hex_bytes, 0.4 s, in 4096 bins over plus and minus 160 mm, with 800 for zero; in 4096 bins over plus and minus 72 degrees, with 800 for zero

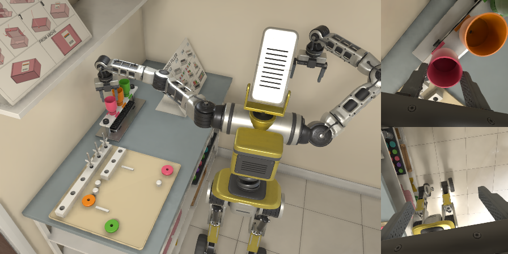R 532 834 1187, 0 100 0, 97 0 -23, 110. L -389 1042 1268, 0 100 0, 97 0 24, 56. Base. Camera 1250, 1 70 72, 100 -2 0

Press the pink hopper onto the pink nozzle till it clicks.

8008008008008008000007FC80788E800800800BA4800800800
